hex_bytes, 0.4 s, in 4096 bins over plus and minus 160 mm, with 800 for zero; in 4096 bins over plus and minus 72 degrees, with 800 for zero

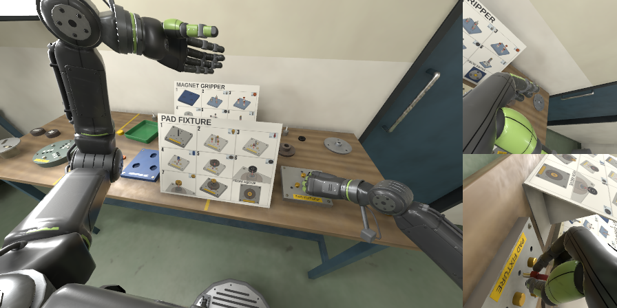R 282 476 323, 11 76 64, -98 -1 19, 2, tips 16 34 125, 16 58 126, 7 44 67, -10 42 59, -22 40 54. L -32 55 389, 99 7 -8, -4 -42 -91, 96, tips 15 12 123, 21 -106 124, 4 -106 125, -13 -107 122, -28 -104 102. Base. Head 10 44. Camera 1430, 0 69 72, 100 0 0

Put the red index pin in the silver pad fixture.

80F8078127E57E67ECFFF800800800800800800800800800800800800800800800800800800800800800000800800800800800800800800800800800800800800800800800800800800
